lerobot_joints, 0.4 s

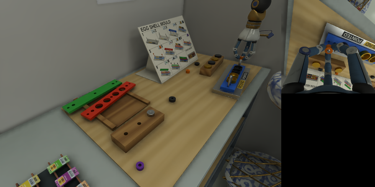R joints 23 19 0 127 2 32 -114, 391 -134 95, 2 1 -100, 1 100 1, 17, tips 0 -15 146, 16 9 145, -14 7 146. Torso joints 550. Base. Camera 203 824 425, 60 -58 -55, -72 -70 -5
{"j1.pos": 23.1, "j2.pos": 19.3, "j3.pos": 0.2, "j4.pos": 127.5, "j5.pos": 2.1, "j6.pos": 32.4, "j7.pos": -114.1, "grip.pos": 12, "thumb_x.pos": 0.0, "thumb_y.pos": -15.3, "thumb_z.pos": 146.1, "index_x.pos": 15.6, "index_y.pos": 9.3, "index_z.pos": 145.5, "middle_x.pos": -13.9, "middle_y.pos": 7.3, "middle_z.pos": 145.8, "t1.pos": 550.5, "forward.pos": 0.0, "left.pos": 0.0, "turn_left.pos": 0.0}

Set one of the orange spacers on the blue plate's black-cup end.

{"j1.pos": 23.5, "j2.pos": 24.0, "j3.pos": 0.6, "j4.pos": 128.2, "j5.pos": 2.2, "j6.pos": 26.9, "j7.pos": -114.3, "grip.pos": 2, "thumb_x.pos": 0.0, "thumb_y.pos": -7.2, "thumb_z.pos": 142.1, "index_x.pos": 6.0, "index_y.pos": 3.6, "index_z.pos": 140.7, "middle_x.pos": -3.7, "middle_y.pos": 1.0, "middle_z.pos": 140.1, "t1.pos": 550.5, "forward.pos": 0.0, "left.pos": 0.1, "turn_left.pos": 0.0}
